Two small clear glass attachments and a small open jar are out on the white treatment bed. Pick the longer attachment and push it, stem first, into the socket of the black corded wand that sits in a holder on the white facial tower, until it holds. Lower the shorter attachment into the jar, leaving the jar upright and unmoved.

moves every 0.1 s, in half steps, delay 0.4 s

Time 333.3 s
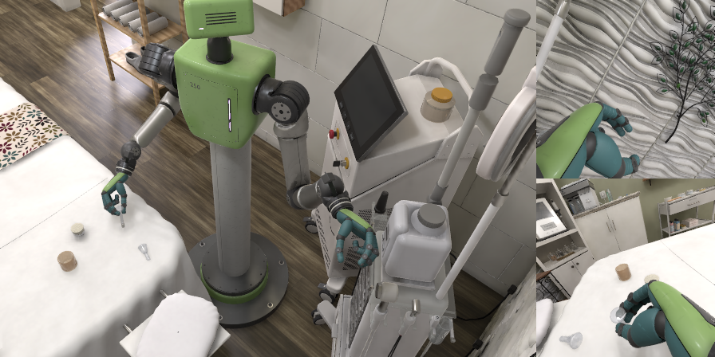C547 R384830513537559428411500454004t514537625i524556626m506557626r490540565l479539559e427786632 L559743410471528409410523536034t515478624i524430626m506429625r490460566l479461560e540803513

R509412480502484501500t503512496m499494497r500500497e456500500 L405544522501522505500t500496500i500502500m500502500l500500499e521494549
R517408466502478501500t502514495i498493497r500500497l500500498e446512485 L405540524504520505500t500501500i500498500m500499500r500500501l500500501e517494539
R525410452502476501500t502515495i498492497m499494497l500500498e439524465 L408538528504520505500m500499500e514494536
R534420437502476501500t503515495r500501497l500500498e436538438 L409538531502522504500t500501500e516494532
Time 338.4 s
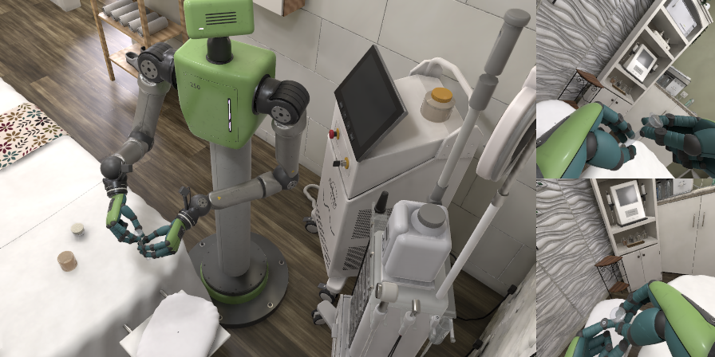C547 R416790459567564463452500412003t516538625i524555626m507556625r490543556l478542551e395802574 L417802457406519472473508596007t515465625i524444626m506442626r490460566l478461560e528806537

Lt501486496i499506498m499505498
Lr500500497l501500497
Lt501488496m499506497r500500497
Ll501500498
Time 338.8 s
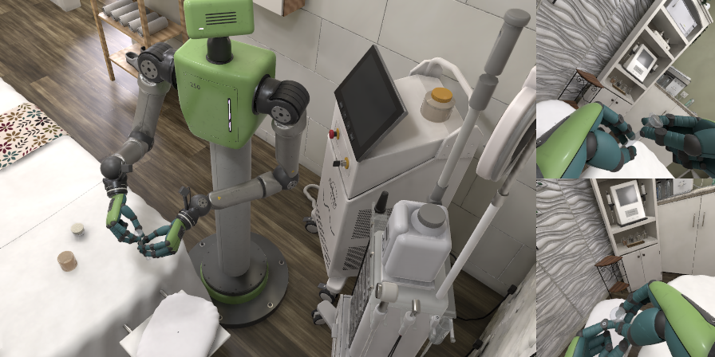C547 R416791459567564463452500412003t516538625i524555626m506556624r490543556l478542551e395802574 L417802457406519472473508596006t515465625i524445626m506444625r490460566l479461560e528806537

Lr500500497l500500498
hold
Lt501494498i499503499m500503499r500500499
Lt500500501i500499500m500500501r500500501l500500501
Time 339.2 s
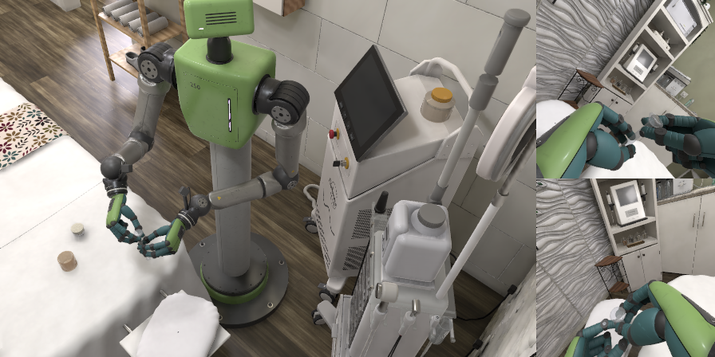C547 R416791459567564463452500412003t516538625i524555626m506556624r490543556l478542551e395802574 L417802457406519472473508596004t515463624i524445626m506444625r490460562l479461556e528806537

Rt501515495m500495498 Lt500501500m500499500
Lt500501500i500498500m500498500
Lt500502499i500498500m500498499r500500501
Li500497500m500497500
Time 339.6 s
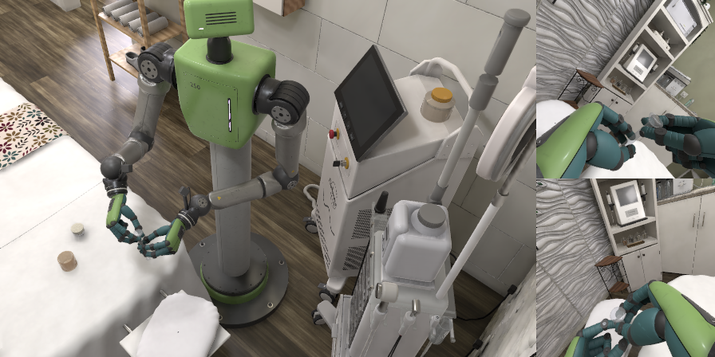C547 R416791459567564463452500412003t516538625i524555626m506556624r490543556l478542551e395802574 L417802457406519472473508596004t515464624i524445626m506444625r490460560l479461554e528806537

Lt500503500i500497500m500497500
Lt500501500
Li500498500m500499500r500500502l501500502
Ll500500503
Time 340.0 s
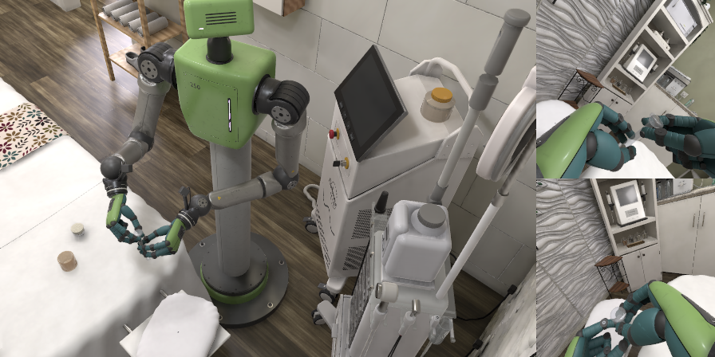C547 R416791459567564463452500412003t515538625i524555626m507556625r490543556l478542551e395802574 L417802457406519472473508596009t515466624i524442626m506441625r490460561l479461555e528806537

Lr500499503
Lr500500502l500500502
Lr500500502l500500502
hold
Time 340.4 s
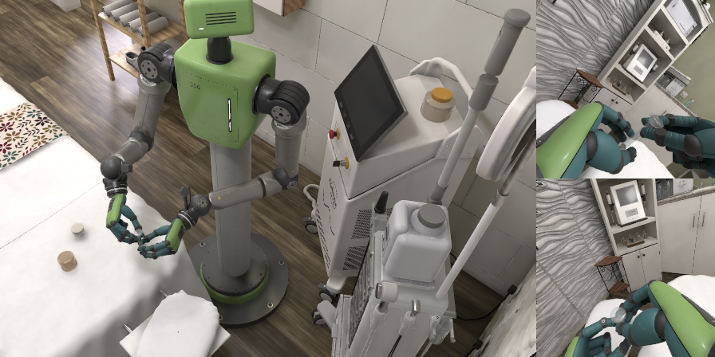C547 R416790459567564463452500412003t515538625i524555626m507556625r490543556l478542551e395802574 L417802457406519472473508596014t515468624i524439626m506439625r490460563l479461557e528806537

hold
L503500502t500495500i500506500m500505500
hold
L504500500t500495500i500507500m500505500
Lt500499499i499503499m500501499
Lt501495498i499504498m500503498l501500499
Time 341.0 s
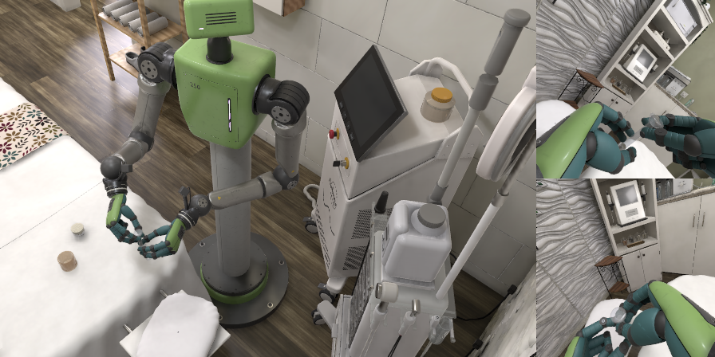C547 R416791459567564463452500412003t515538625i524555626m507556625r490543556l478542551e395802574 L417802457406519472473508596014t515468624i524439626m506439625r490460566l478461560e528806537

Lt501490497i498505498m500504498r500500498l501500497
Lt502488496i499506498m500505498r500500497
hold
Li499507498m500506498r500500497l501500497
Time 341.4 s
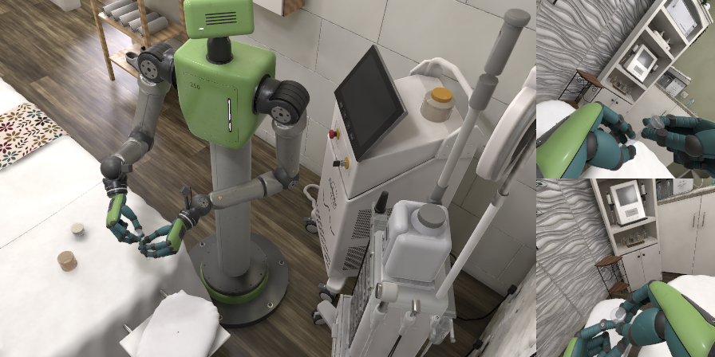C547 R416791459567564463452500412003t515538625i524555626m507556625r490543556l478542551e395802574 L418802457406519472473508596007t515465625i524444626m506442626r490460566l478461560e529806537

Lt501489497r500500497
Rt502511497i499494498m499496498 L500500500
Rt501504499i500498499m500499499 Li498507497r500500497l500500498
Rt500499500i500501500m500501500
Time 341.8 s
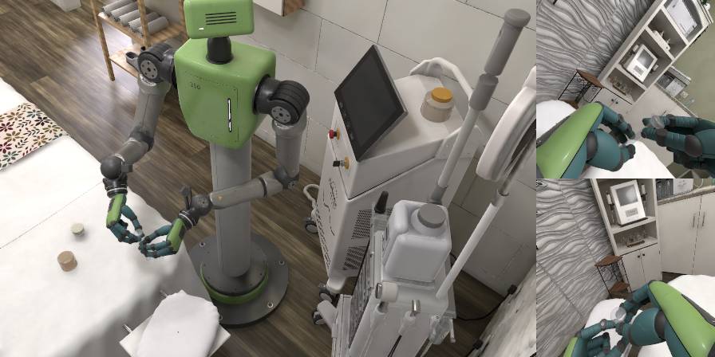C547 R416791459567564463452500412003t515538625i524555626m507556625r490543556l478542551e395802574 L418802457406519472473508596005t515463624i524444626m506442625r491460563l479461557e529806537

Rt500499500i500502500m500502500
Rt500498500i499502500m500502500 Lr499499498l500499498
Rt500498500i499502500m500503500
Rt500494499i499506499m500506500r500499501l500499501
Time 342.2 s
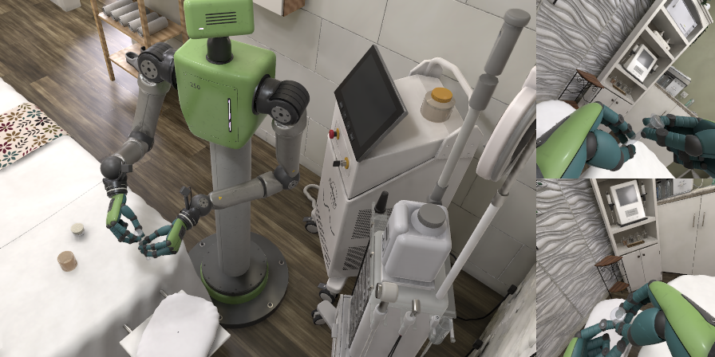C547 R416791459567564463452500412004t515537625i525556626m506556625r490543556l478542551e395802574 L418802457406519472473508596005t515464624i524444626m507443626r491461559l479461554e529806537

Rr500499502l500500503
Rt500497499m500503500r500498506l500499504 Li499506498r500498499l500499499
Rr500499504l501498506
Rr500499507
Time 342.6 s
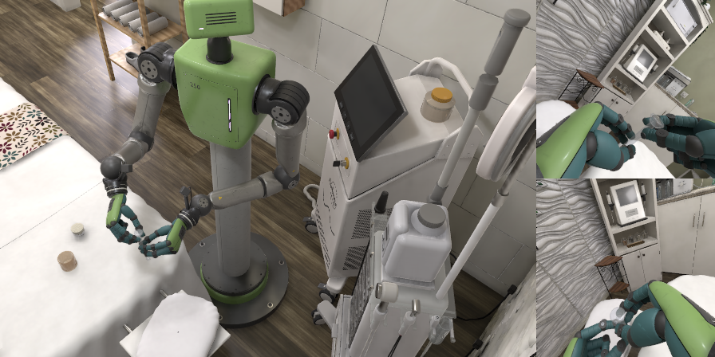C547 R416790459567564463452500412009t515534625i524558626m506559625r490543556l478542551e395802574 L418802457406519472473508596005t515464624i524444626m507443626r490460557l479460552e529806537

R496500502r500499505l500499502
R490500506r500499503l500500502
R481500510r500500502
R473500515r500500501
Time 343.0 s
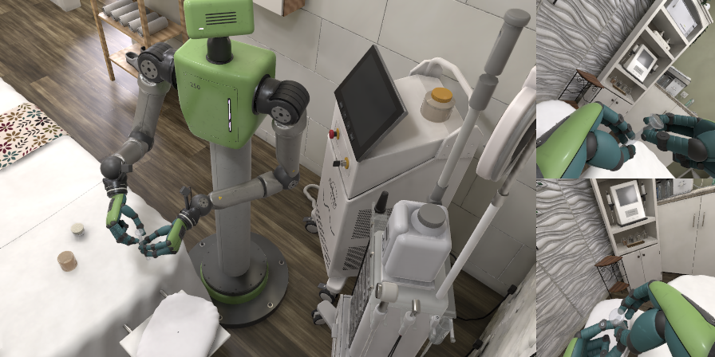C547 R416790459567564463452500412018t515530624i524563625m506563625r490541561l478540556e395802574 L418802457406519472473508596005t515464624i524444626m507443626r490458556l478459551e529806537

R463502520
R456504525
R446510529l501499501
R443518532
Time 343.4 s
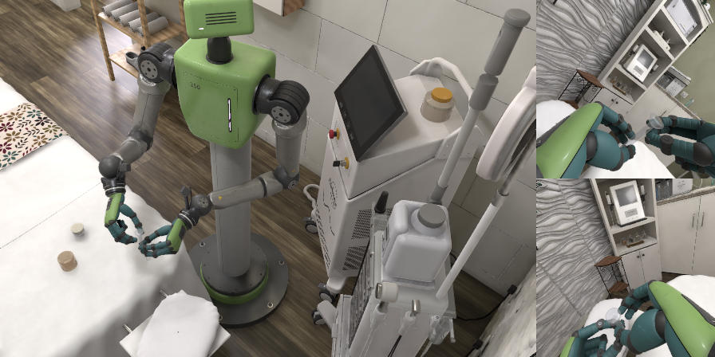C547 R413790461567564463452500412018t515530624i524563625m506563625r490540565l478540559e392801576 L418802457406519472473508596005t515464624i524444626m507443626r490458556l478459551e529806537

R448524530
R458526525
R473524515
R484518507
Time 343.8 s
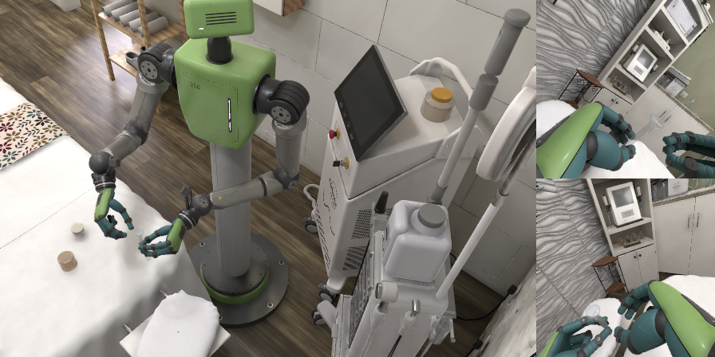C547 R403792466567564463452500412018t515530624i524563625m506563625r490540566l479539559e386798584 L418802457406519472473508596005t515464624i524444626m507443626r490458556l478459551e529806537

R494508503
hold
R500502500
hold
